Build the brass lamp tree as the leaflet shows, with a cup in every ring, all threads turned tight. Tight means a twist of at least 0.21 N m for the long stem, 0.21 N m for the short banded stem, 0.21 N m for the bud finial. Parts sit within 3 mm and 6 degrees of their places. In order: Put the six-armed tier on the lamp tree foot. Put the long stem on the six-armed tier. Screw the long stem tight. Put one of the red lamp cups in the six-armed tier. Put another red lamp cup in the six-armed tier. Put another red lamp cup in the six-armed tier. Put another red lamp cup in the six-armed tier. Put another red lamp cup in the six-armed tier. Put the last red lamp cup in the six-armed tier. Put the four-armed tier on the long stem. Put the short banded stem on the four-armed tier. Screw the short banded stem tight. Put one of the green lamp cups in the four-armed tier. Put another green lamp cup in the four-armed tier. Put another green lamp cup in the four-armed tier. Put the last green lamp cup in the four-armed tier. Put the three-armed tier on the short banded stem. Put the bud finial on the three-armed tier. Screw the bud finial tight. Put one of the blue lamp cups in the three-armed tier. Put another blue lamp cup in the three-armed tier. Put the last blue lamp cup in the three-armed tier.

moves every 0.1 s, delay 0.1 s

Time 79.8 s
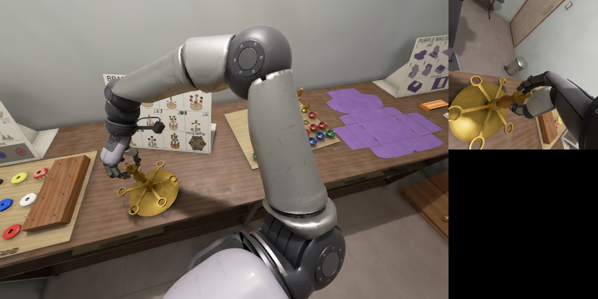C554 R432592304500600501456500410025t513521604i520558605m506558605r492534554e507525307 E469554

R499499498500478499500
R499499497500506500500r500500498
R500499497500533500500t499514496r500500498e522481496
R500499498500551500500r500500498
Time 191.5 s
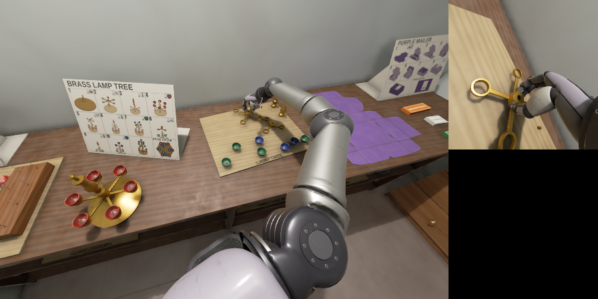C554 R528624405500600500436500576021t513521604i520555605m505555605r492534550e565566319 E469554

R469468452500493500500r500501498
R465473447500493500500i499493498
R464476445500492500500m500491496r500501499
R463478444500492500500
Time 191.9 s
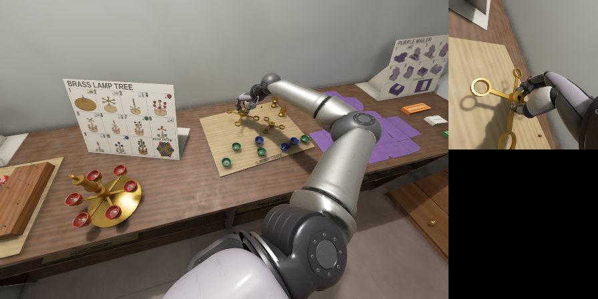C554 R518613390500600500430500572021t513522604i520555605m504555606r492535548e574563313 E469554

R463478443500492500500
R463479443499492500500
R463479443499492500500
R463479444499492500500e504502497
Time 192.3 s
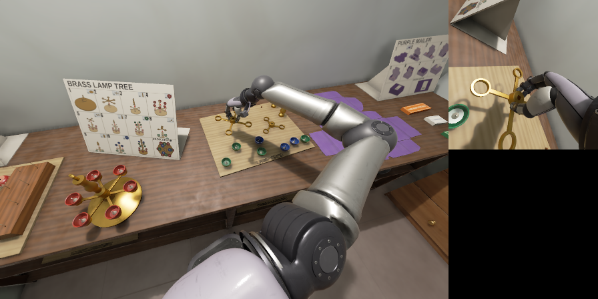C554 R505606371500600500424500565021t513521604i520555605m505554605r492535547e579564308 E469554

R462479445500492501500
R461480446500492500500
R459480447500492500500
R456479449499492500500
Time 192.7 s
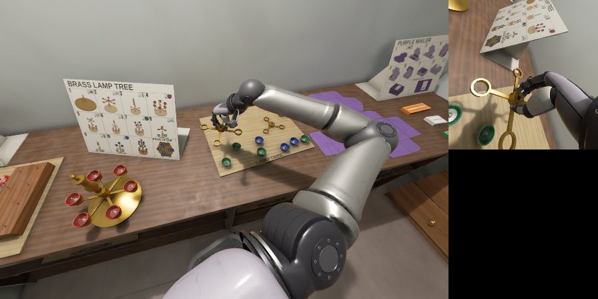C554 R493600353500600501418500558021t513521604i520555605m505554605r492535547e580563308 E469554

R454479451499492500500
R452479454499492500500
R450480456500492500500
R448480459500492500500t500516495r500501499
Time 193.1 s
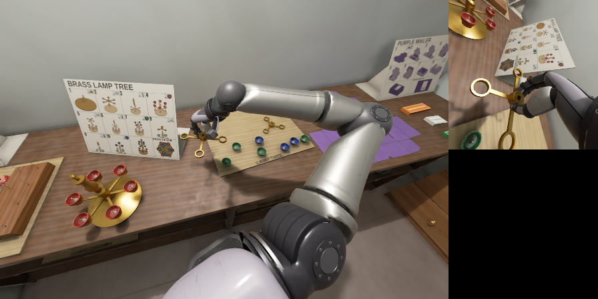C554 R477593337500600500413500550021t513521604i520555605m505554605r492535547e573556312 E469554

R446480461500492501500
R444479464500492501500e450469513
R442479467500492501500e446472511
R441480469500493500500e442474508
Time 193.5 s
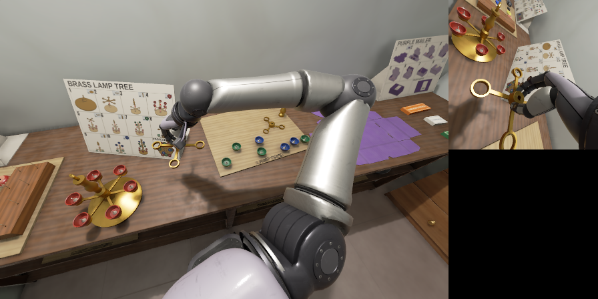C554 R459586324500600501409500541021t513522604i520555605m505555605r492536547e558544318 E469554

R440480470500493500500e441476503
R440480471500493500500e440480499
R439479471500492501500e440483496
R439480472500492501500e440487493
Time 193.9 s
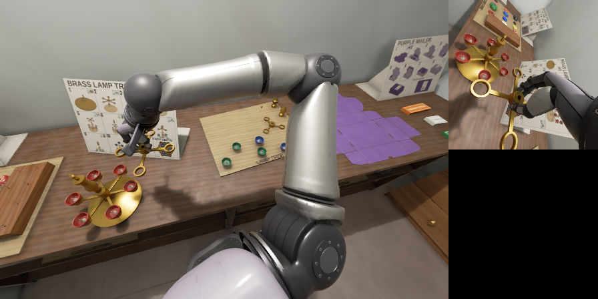C554 R439580314501600500406501534021t512522604i520555605m505555605r492536547e538535319 E469554

R439481471500492501500e440490490
R439483471500492501500e440494486
R439486471500492500500e440498483
R439490471500492500500e440503480
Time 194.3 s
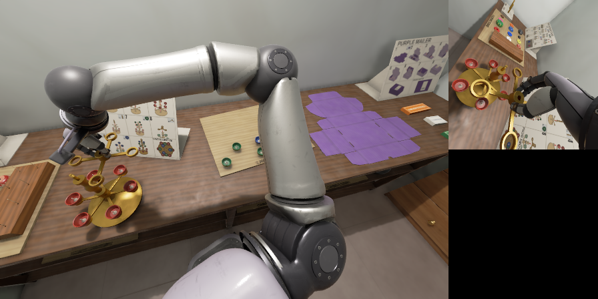C554 R418574304500600500403500524020t512522604i520555605m505555605r492536547e517531316 E469554

R446500474500493501500e447507481
R459512480500495501500e461510486
R475516488e477510493
R489511495
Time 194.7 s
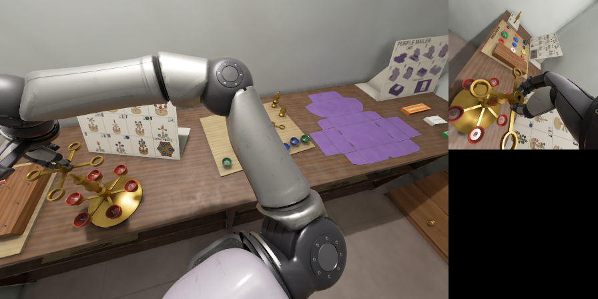C554 R401575296501600500401501517021t512522604i520555605m505555605r492536547e499533310 E469554

hold
hold
hold
R501500499
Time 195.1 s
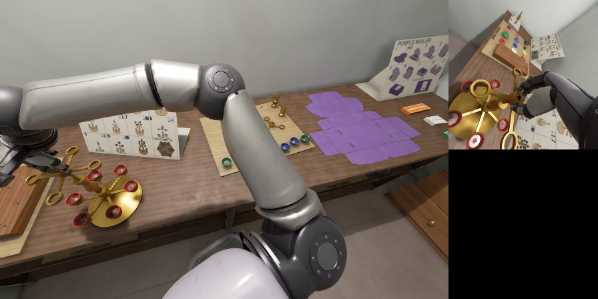C554 R399577296500600500401500516021t512522604i520555605m505555605r492536547e496535309 E469554

R501502500
R500504500500502500500
R500505500
R500505499500502500500
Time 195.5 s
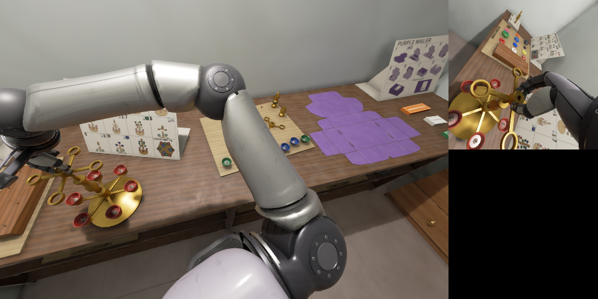C554 R399578296500600500402500518021t512522604i520555605m505555605r492536547e496535309 E469554

R500505499
R501505499
R501506499
R500506499
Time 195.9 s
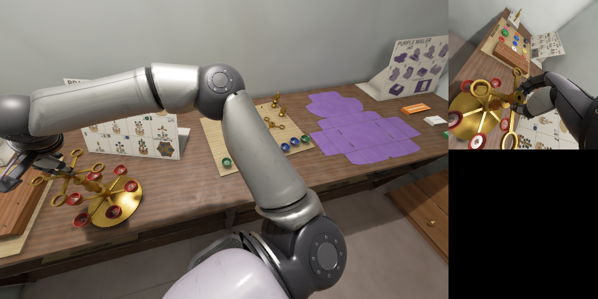C554 R399580296500600500402500519021t512522604i520555605m505555605r492536547e496535309 E469554

R500506499
R500505499
R501505499
R501505499
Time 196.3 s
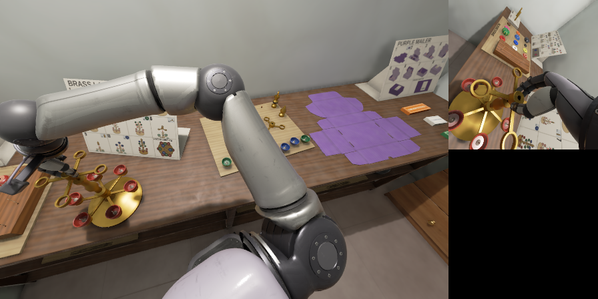C554 R399583296500600500402500519021t512522604i520555605m505555605r492536547e496536310 E469554

R500505499
R500505499
R500506499
R500506499
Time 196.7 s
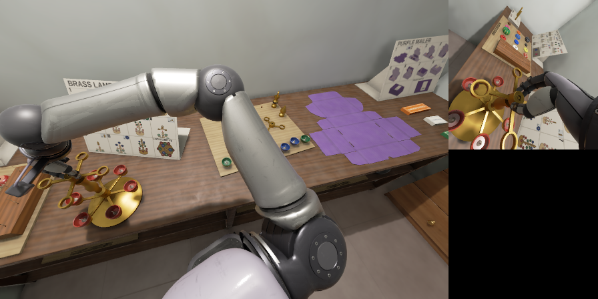C554 R399585296500600500402500519021t512522604i520555605m505555605r492536547e495536310 E469554

R500506499
R500504499
R501502499
hold
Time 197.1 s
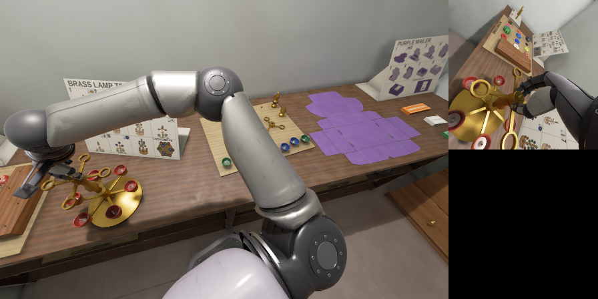C554 R399587296500600500402500519021t512522604i520555605m505555605r492536547e495537310 E469554

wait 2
R500500499t500509498i499496499m500495498
R500498499t500501500i500499500m500499500
R500493499t500499500i500501500m500501500
R502487501500501500500t500498500i500503500m500502500
R508477507500503500500t500497500i500504500m500504500
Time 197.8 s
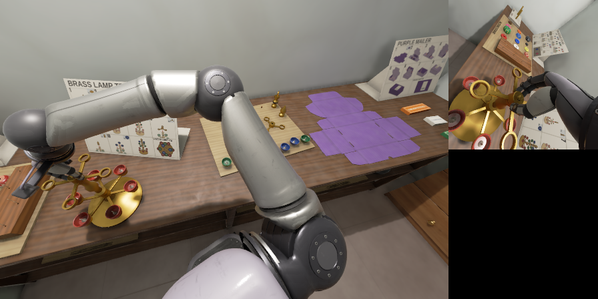C554 R399586296500600500402500519024t512520604i520556605m505556606r492536547e495536310 E469554

R517471515500505500500t500494500i500507500m500508500r500499502e519491505
R531475528501508500500i500507500m500508500r500498505e532491511
R542484538500511500500t500498500i500503500m500503500r500498505e543493516
R549492545500513500500t500498500i500503500m501502500r500499505e549494516
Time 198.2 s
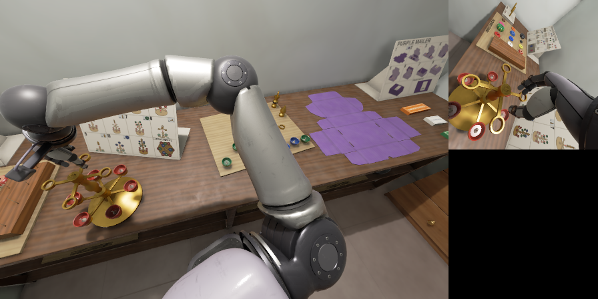C554 R406578302500600500403500525037t512515604i520563605m505564606r492535550e501533311 E469554

R551497547500514500500r500499504e551497515
R551500548500514500500r500500503e550500513
R551501548500514499500r500500502e549503510
R551502548500514499500e548505508
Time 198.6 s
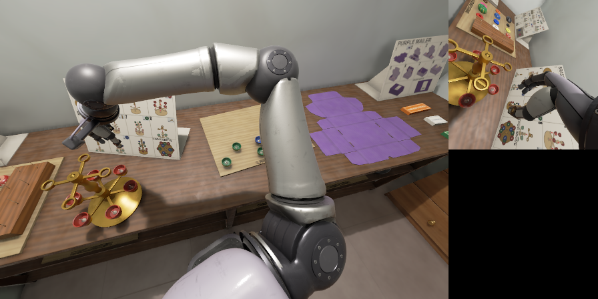C554 R423577319499600500409499541039t512513604i520565605m506565606r492534554e518532317 E469554

R551502547500514499500t501500500e546507506
R551502547500514500500e545509504
R551502547500514500500e543510502
R551502547500514499500e540512500
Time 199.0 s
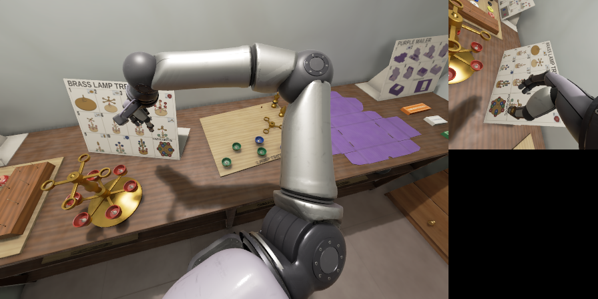C554 R440578335499600500417500555039t513513604i520565605m506565606r492534555e534534319 E469554

R551501547500514499500e537512499
R551502547500514499500e535513498
R550502548501514500500e532513497
R551502547501514500500e529514496
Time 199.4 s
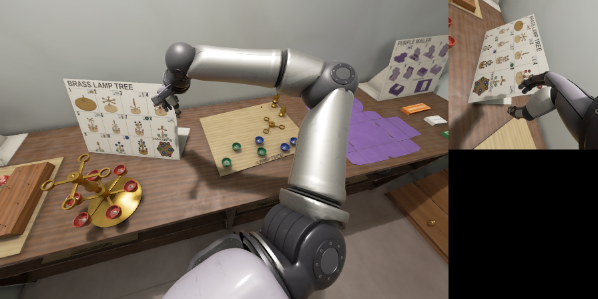C554 R458579352500600499427500568039t513513604i520565605m506565606r492534555e547539319 E469554

R551502548501515499500e526514496
R551501547500514499500
R550502547500514499500
R550502547500514500500
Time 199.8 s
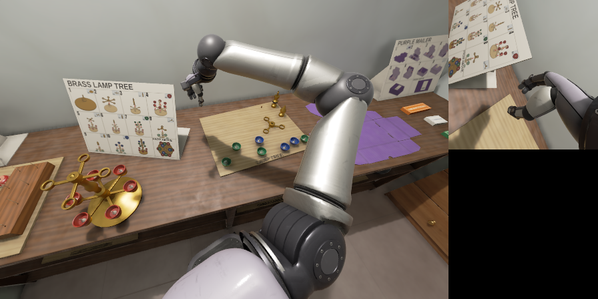C554 R475579369500600500439500580039t513513604i520565605m506565606r492534555e556543318 E469554

R549502546501514500500
R545501541500513500500
R537501534500510499500
R523500521500507499500
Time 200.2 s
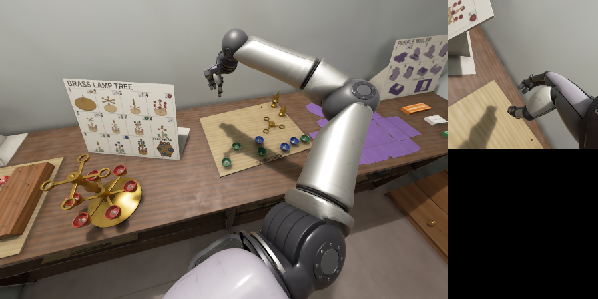C554 R491580384499600499453500588039t513513604i520565605m506565606r492534555e561546317 E469554

hold
R502499502501501500500
hold
hold
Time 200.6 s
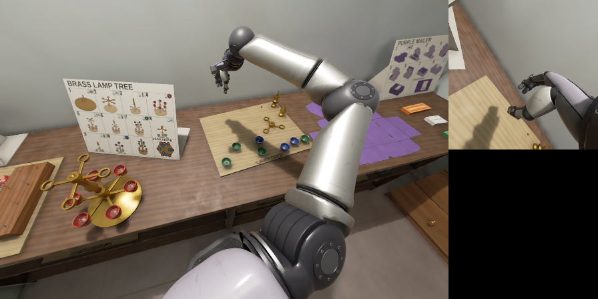C554 R496580388500600500456500590039t513513604i520565605m506565606r492534555e561546317 E469554

hold
hold
hold
R498499498e501504501
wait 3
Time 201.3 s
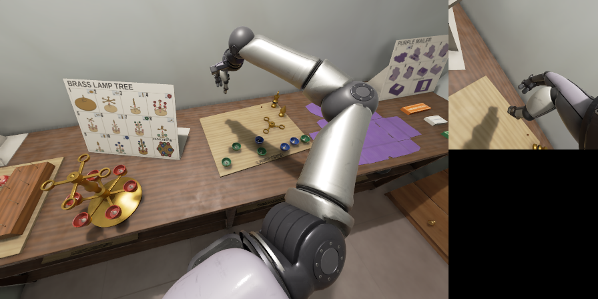C554 R495580388500600500456500590039t513513604i520565605m506565606r492534555e561547317 E469554

hold
B500499500
B498492500
B493479500
B489465500
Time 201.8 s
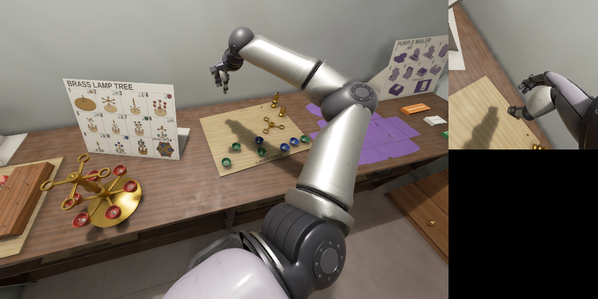C554 R496580388500600500456500590039t513513604i520565605m506565606r492534555e562547318 E469554

B486454500
B484447500
B483445500
B484449500
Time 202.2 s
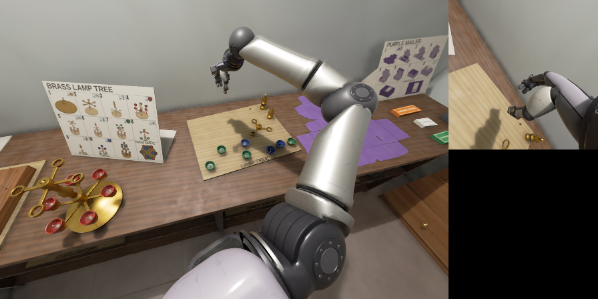C554 R496580388500600500456500590039t513513604i520565605m506565606r492534555e562548317 E469554

B487458501
B491470501
B495484500
hold
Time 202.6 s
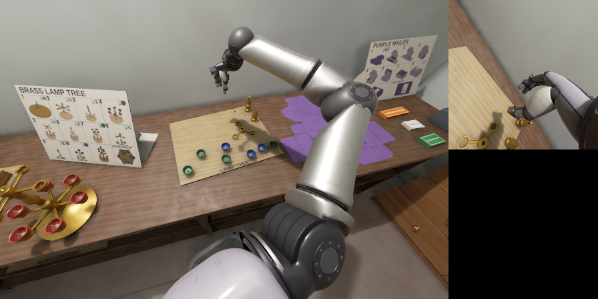C554 R495580388499600500456500590039t513513604i520565605m506565606r492534555e560547317 E469554

hold
hold
hold
hold
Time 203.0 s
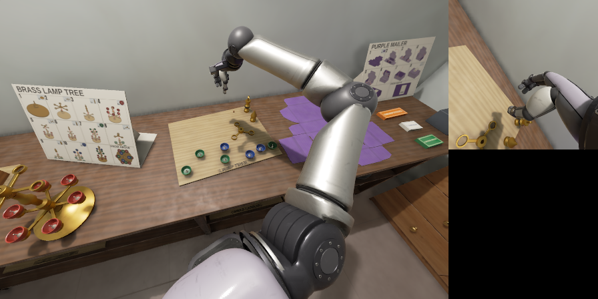C554 R495580388500600500456500590039t513513604i520565605m506565606r492534555e562547317 E469554

hold
hold
hold
hold
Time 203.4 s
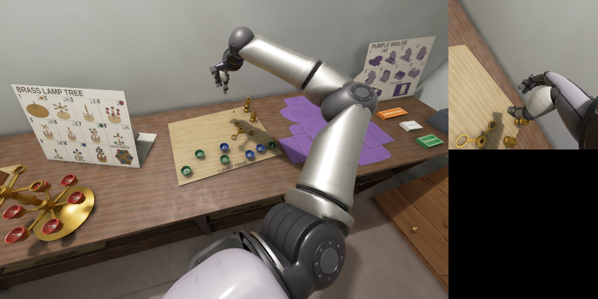C554 R495580388500600500456500590039t513513604i520565605m506565606r492534555e561547317 E469554

R501500501
R510505509500503500500
R522512520500506499500
R534520531500510500500
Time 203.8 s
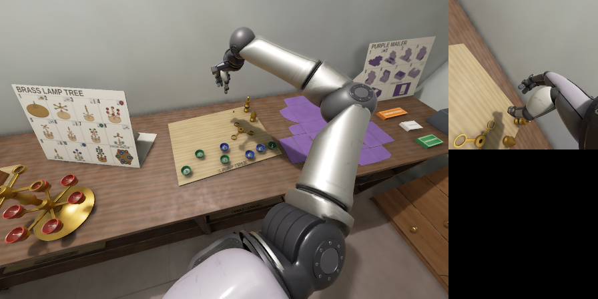C554 R497581390500600500458500591039t513513604i520565605m506565606r492534555e561548318 E469554

R542525538500512500500
R546527542500512500500
R547528543501513499500
R546529543501513499500
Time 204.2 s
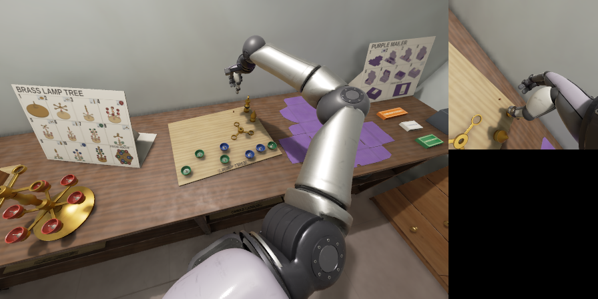C554 R511590403500600499470501595039t513513604i520565605m506565606r492534555e561551319 E469554

R544531541501512499500e483518512
R537531533501510500500
R527530524501507500500
R515520513501505500500
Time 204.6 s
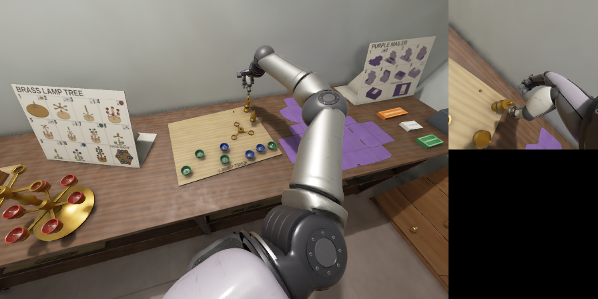C554 R525601416500600500483500599039t513513604i520565605m506565606r492534555e556556322 E469554

R507510505
hold
hold
hold
R499499499
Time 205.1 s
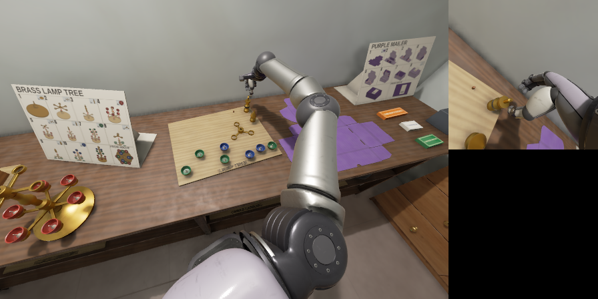C554 R528605419500600500486500599039t513513604i520565605m506565606r492534555e553558324 E469554

R499503499
R499512499
R499521498t500505500i500495500m500494500
R499527498
R499526498i500495500m500494499
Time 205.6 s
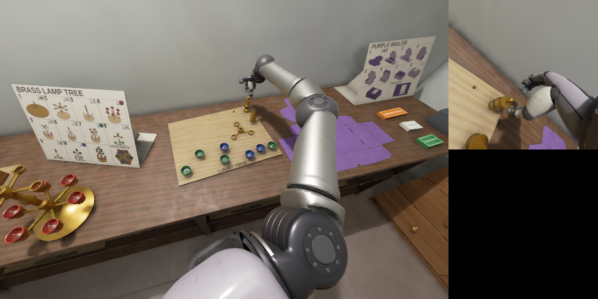C554 R528608419500600500486500599037t513514604i520564605m506564606r492534555e554560324 E469554

R499521499t500504500i500496500m500494499
R499515498t500504500i500496500m500495500
Rt500504500i500496500m500496500
Rt500499500i500496500m500501500
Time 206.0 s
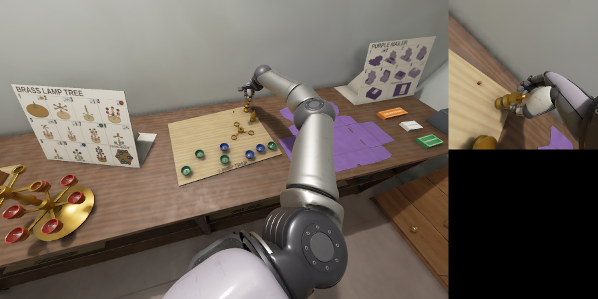C554 R528616419500600500486500599025t513519604i520558605m506556605r492534555e553562325 E469554

R500500499i500496500
Rt500503500i500499500m500498500
Rt500510498i499497499m500495499r500500499
Rt501511498i499497499m500494499r500500497
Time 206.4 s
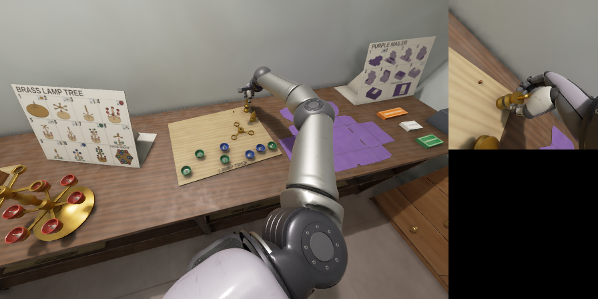C554 R528617419500600500486500599025t513519605i520555605m506557605r492534555e553562325 E469554

Rt501512498i499495499m499494498
R500496499t501512497i499495498
R500492499r500500498
R500487499r500500498
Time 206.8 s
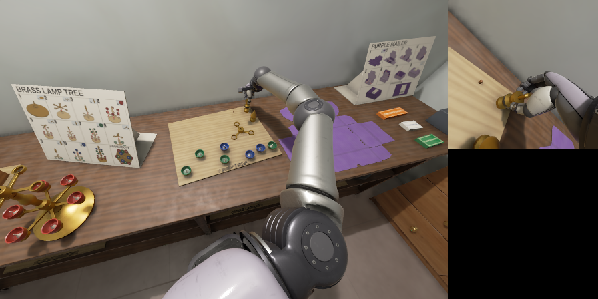C554 R528617419500600500486500599022t513521605i520555605m505555605r492534552e553562325 E469554

R499482499t501513496i499493498m500493497r500500498
R496476494500499500500t501514496m500492497r500500498
R491467489t501516495i499492498m500491496r500500498
R483460478500498500500r500501498e517484490
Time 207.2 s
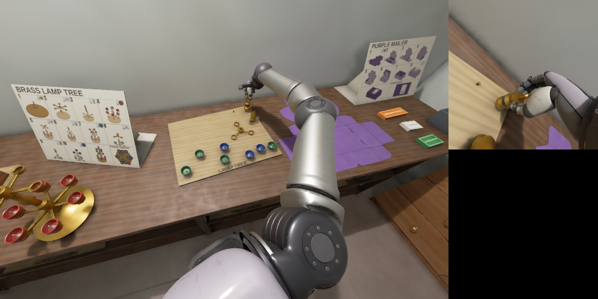C554 R528613418500600500486500599021t513522604i519555605m505555605r492534550e554561324 E469554

R475458467500497500500
R468460458500496500500t500515496r500501499
R464463454500495500500
R462465452500495500500
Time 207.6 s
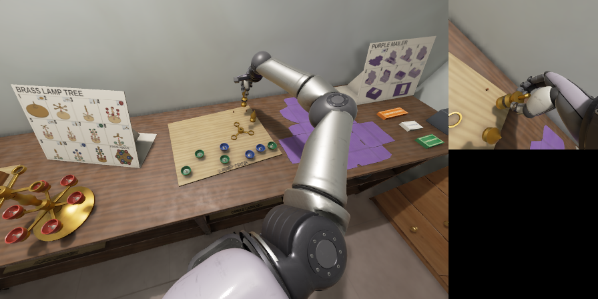C554 R521600409500600500483500599021t513522604i519555605m505555605r492535548e560555320 E469554

R462467451500495500500r500501499
R462468450500495500500e509492492
R461469450499495500500
R461469450499495500500
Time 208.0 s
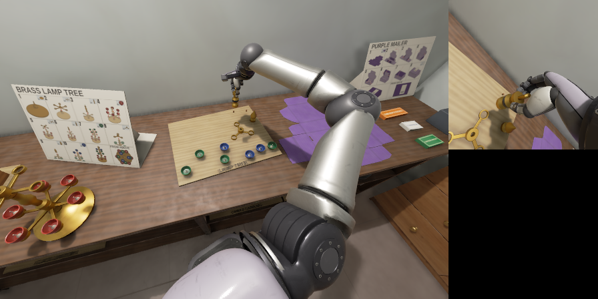C554 R508590394500600501477499597021t512521604i519555605m505555605r492536547e566551316 E469554

R461469450499495500500
R461469450500495500500
R461469450500495500500
R464471454500495500500
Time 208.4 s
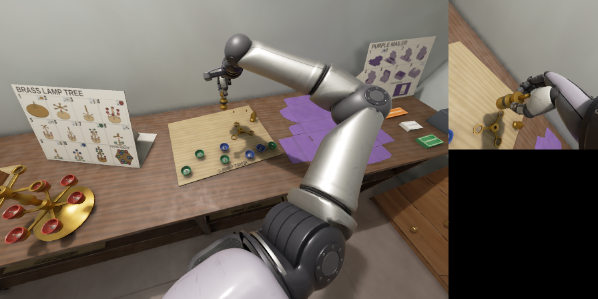C554 R495580377500600500472500596021t512521604i519555605m505555605r492536547e565546314 E469554

R469476461499496500500
R478482471499497500500e491490500
hold
R495495493
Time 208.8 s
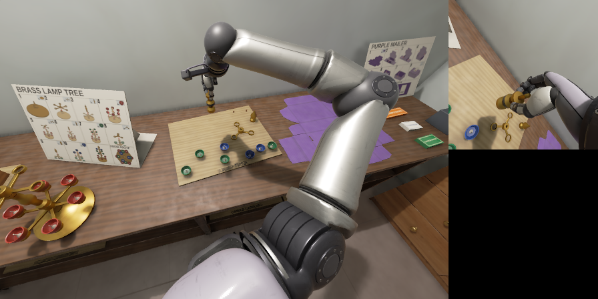C554 R484572364500600500467500594021t512521604i519555605m505555605r492536547e562540314 E469554

hold
hold
B500501500
B502506500
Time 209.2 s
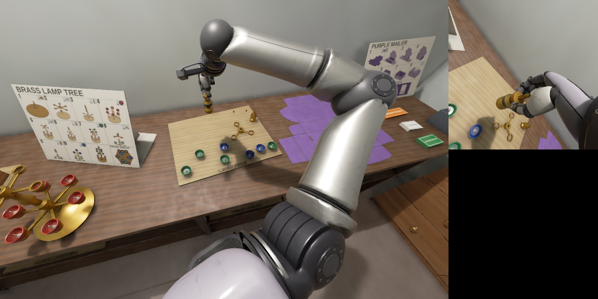C554 R483571362500600500466500594021t512521604i519555605m505555605r492536547e561540314 E469554

B505515500
B508526499
B511536499
B515545499
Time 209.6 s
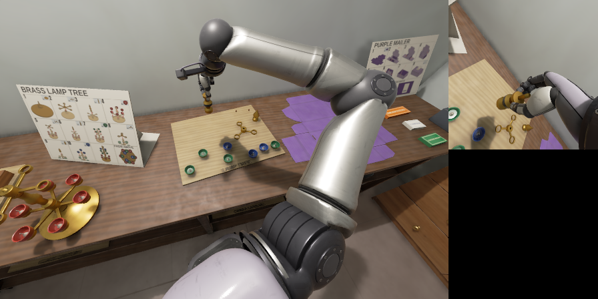C554 R483571362500600500466500594021t512521604i519555605m505555605r492536547e560540313 E469554

B517553499
B518558499
B519562499
B520563499
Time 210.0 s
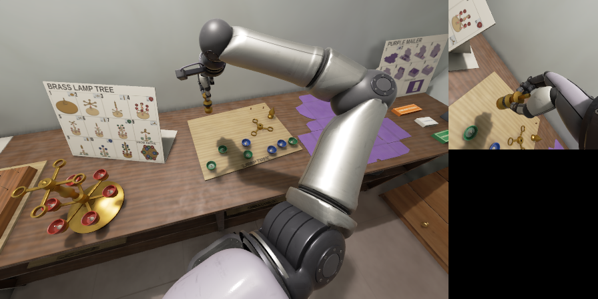C554 R483571362500600500466500594021t512521604i519555605m505555605r492536547e561540314 E469554

B520563499
B520561499
Rt500516495i500493498 B518556499
B516550499
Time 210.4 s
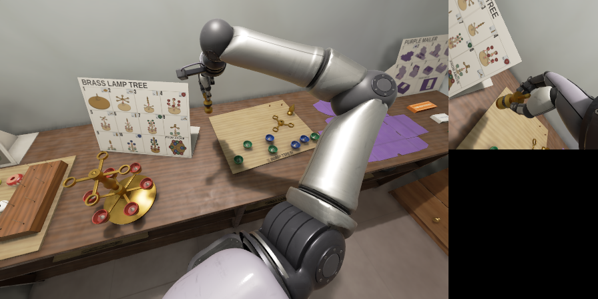C554 R483571362500600500466500594021t512521604i519555605m505555605r492536547e562540314 E469554

B513542499
B511534499
B507523500
B504512500
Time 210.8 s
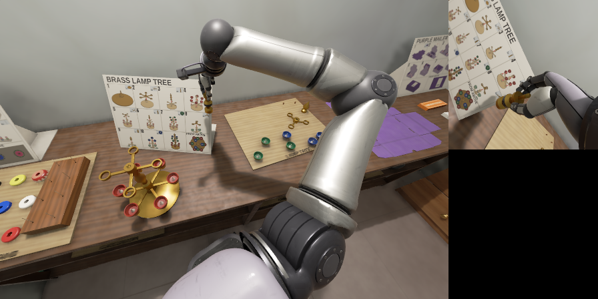C554 R484571362500600500466500594021t512522604i521555605m505555605r492536547e562540314 E469554

hold
hold
hold
hold
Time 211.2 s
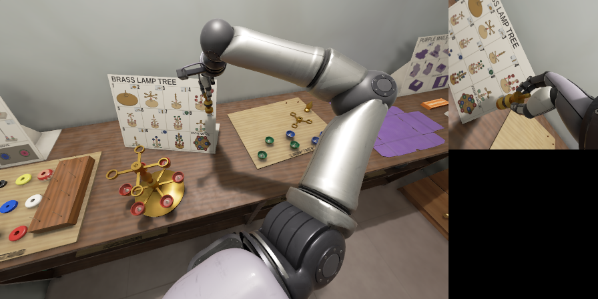C554 R483571362500600500466500594021t512522604i521555605m505555605r492536547e561540314 E469554

hold
R492491490500498500500
R485484480500495500500
R475480467501492500500
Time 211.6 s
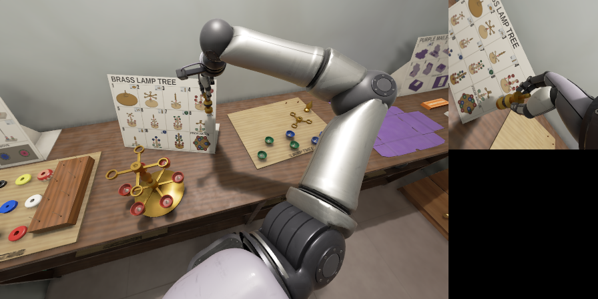C554 R483570362500600500466500594021t512522604i521555605m505555605r492536547e561540314 E469554

R467482458501490500500
R462486452500489500500
R461489450500488500500e479484499
R460490449500487500500e477485500
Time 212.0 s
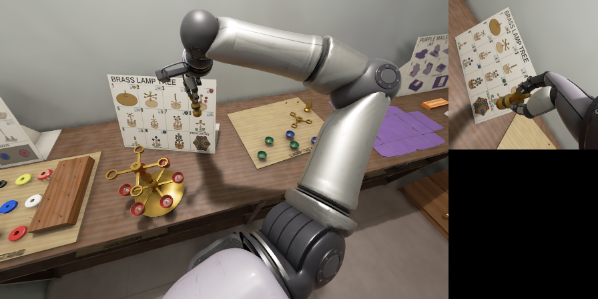C554 R473565349500600500456500590021t512522604i521555605m505555605r492536547e557534313 E469554

R460492449500487500500e475485499
R460493449500487500500t502516495i498493498m500491496e472483498
R460493449500488500500e470483496
R460494449499488500500e468483495
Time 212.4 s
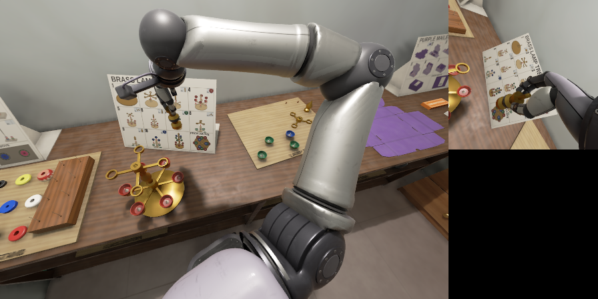C554 R460562332500600501443500582021t512522604i520555605m505555605r492536547e548529312 E469554

R460495449499488500500e467484494
R460496449500487500500e465485493
R461499451500488500500e465487493
R468504459500490500500
